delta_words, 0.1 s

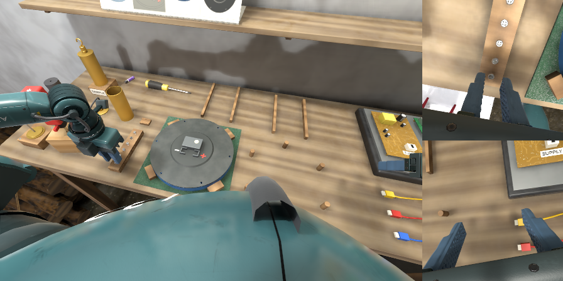R 446 385 209, 8 87 49, 99 0 -15, 76. L -286 466 288, 0 100 -1, 97 0 -25, 22. Base. Head 14 53. Camera 518, 0 80 60, 100 0 0

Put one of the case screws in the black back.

R right 0 L left 1 down 10 away 1 B500500500
